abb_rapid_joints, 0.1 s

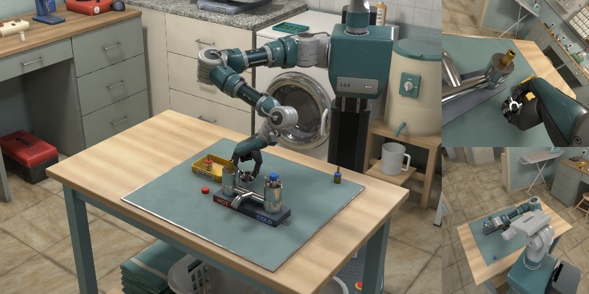R joints 90 57 -106 118 63 -108 147, 448 -285 59, -1 0 -100, 6 -100 0, 26, tips 15 26 124, 23 67 125, 7 68 125, -10 41 57, -21 41 52. Torso joints 674. Base. Camera 2014 59 1001, -85 -23 -47, -26 97 -1
MoveAbsJ [89.8,57.1,-106.3,117.7,62.7,-107.5,147.4], vmax, fine, tool0;
g_MoveTo 26.2;
Set_thumb [15.0,26.4,124.0];
Set_index [23.0,67.4,124.9];
Set_middle [6.7,67.8,124.6];
Set_ring [-10.2,41.0,57.1];
Set_little [-21.5,41.1,51.8];
Set_torso [674.4];
Set_base [0.0,0.0,0.0];

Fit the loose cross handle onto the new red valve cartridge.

MoveAbsJ [95.8,59.3,-103.4,120.5,65.9,-111.3,140.7], vmax, fine, tool0;
g_MoveTo 11.7;
Set_thumb [16.2,42.4,120.0];
Set_index [23.0,59.0,123.1];
Set_middle [5.6,59.2,121.9];
Set_ring [-10.4,41.0,56.9];
Set_little [-21.4,42.0,50.9];
Set_torso [673.2];
Set_base [-0.1,0.0,0.0];
